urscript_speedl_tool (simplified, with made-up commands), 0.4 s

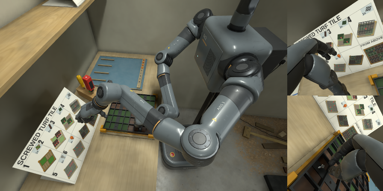R -24 786 419, -17 96 24, -98 -15 -10, 0, tips 17 38 123, 24 54 124, 6 44 71, -13 40 63. L -240 607 362, -1 100 2, 99 1 14, 94, tips 17 8 123, 29 -101 125, 6 -103 125, -13 -40 67. Base. Camera 1726, 0 77 63, 100 0 0

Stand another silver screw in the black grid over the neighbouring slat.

right: speedl(in_tool([-0.221, -0.010, 0.034, 0.04, -0.05, 0.12]), a=5)
right: rq_move(235)
right: set_thumb([0.000, -0.017, 0.001])
right: set_index([0.002, 0.018, 0.001])
right: set_middle([0.000, 0.000, 0.007])
right: set_ring([0.000, 0.000, 0.005])
left: speedl(in_tool([0.000, 0.000, 0.000, 0.00, 0.00, 0.00]), a=5)
left: rq_move(5)
left: set_thumb([0.000, 0.000, 0.000])
left: set_index([0.000, 0.000, 0.000])
left: set_middle([0.000, 0.000, 0.000])
left: set_ring([0.000, 0.000, 0.000])
set_base([0.000, 0.000, 0.000])
